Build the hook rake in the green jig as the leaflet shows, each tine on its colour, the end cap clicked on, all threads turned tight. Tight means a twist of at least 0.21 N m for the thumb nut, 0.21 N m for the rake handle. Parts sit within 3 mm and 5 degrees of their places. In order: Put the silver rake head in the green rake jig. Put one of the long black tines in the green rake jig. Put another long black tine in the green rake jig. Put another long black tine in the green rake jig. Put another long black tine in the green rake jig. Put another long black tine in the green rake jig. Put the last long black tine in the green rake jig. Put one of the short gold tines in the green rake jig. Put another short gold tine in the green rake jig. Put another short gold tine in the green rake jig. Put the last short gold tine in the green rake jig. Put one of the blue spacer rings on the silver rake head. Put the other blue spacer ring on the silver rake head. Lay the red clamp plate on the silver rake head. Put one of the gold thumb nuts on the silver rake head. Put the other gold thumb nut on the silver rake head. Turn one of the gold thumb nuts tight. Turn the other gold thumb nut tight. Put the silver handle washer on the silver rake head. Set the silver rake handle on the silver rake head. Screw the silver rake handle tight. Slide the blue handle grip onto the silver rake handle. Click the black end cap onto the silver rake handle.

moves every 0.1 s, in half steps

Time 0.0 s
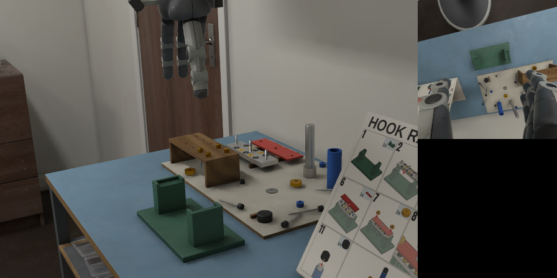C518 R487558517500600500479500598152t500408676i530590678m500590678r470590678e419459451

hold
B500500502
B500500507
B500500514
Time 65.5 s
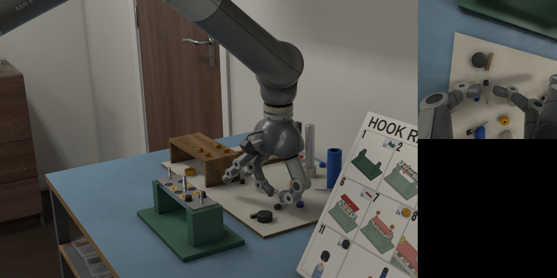C518 R527629536497600503436496577020t500477658i530624657m500521660r470622659e453501509

hold
hold
R500508500500494500500
R501518498500490500500
R500522497500488500500
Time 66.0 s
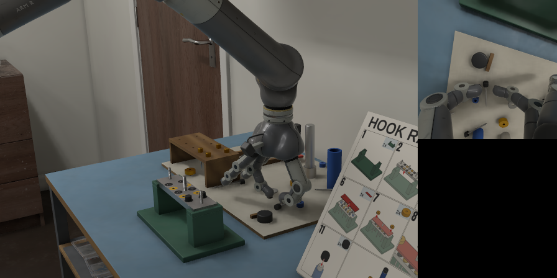C518 R527631536497600503433496574020t500477658i530624657m500521660r470622659e454503509

R500522497500490500500
R498520499
R500518500
R502510501
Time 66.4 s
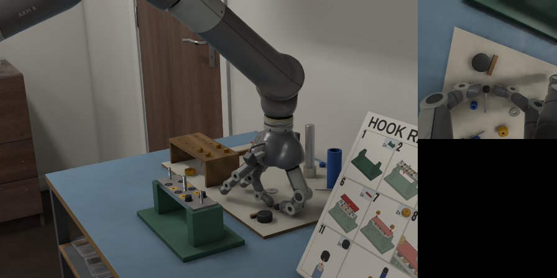C518 R527635536497600503430496571020t500477658i530624657m500521660r470622659e455506508

hold
hold
Rt500503501m500496500r500502498
R499502502t500504501m500495500
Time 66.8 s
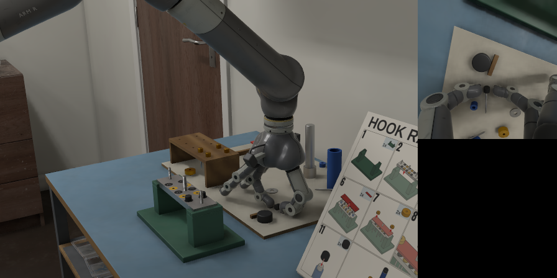C518 R527636536497600503430496571017t500479657i530624657m500519660r470622660e455506509

Rm500495500
Rt500504500m500495500r500503497
Rt500503500m500495500
Rt500503500m500495500
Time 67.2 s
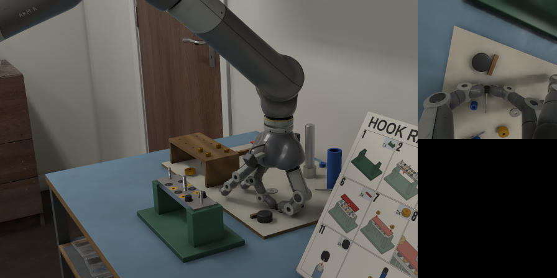C518 R527635536497600503430496571009t500482658i530624657m500514661r470621660e455506509

Rt500499500m500498499
Rt500501499i500496503m500496497r500502499
Rt500502498i500493506m500494496r500497503
R498502499i500493506r500493506
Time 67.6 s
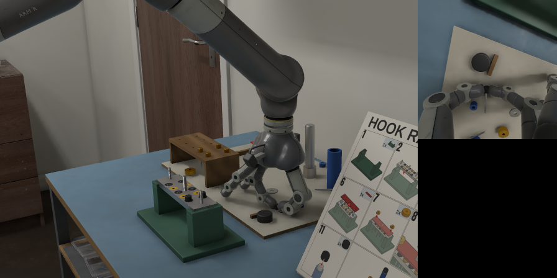C518 R527636536497600503430496571008t500482657i530621660m500513660r470621660e455506509

Rt500504498i500492506m500494497r500492506
Rt500504499i500492506r500492506
Ri500492506r500493505
R501498498i500492505
